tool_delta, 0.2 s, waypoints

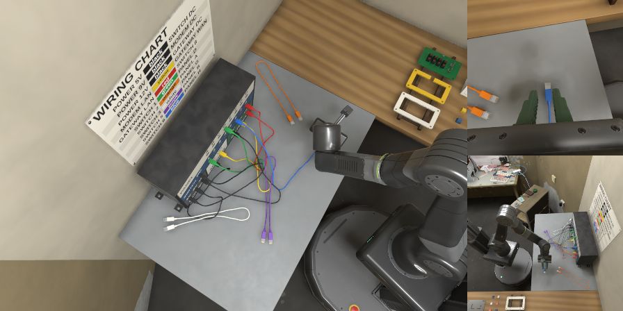R 317 1054 419, 30 86 41, 81 0 -59, 23. Base. Camera 1878, -1 95 30, 100 1 0

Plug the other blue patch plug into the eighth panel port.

R493503514500500500500
